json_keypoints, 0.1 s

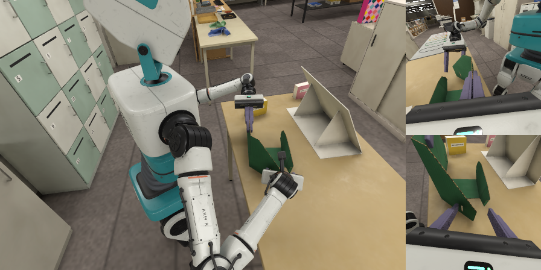R 388 -280 66, 56 48 -67, 65 -76 0, 90. L 393 -84 169, -55 -72 -42, -79 61 -1, 1. Base. Camera -99 -632 776, 33 69 -65, 85 -51 -11
{"right": {"points": [321.1, -338.3, 146.7, 352.5, -238.8, 65.9, 424.3, -321.8, 66.2]}, "left": {"points": [458.8, 2.2, 219.2, 384.3, -77.8, 168.5, 401.2, -90.8, 168.7]}, "base": [0.0, 0.0, 0.000]}

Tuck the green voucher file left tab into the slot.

{"right": {"points": [339.2, -326.2, 134.4, 382.4, -230.9, 54.0, 444.3, -321.5, 54.8]}, "left": {"points": [458.9, 2.1, 218.0, 385.0, -77.9, 166.6, 400.9, -90.1, 166.8]}}
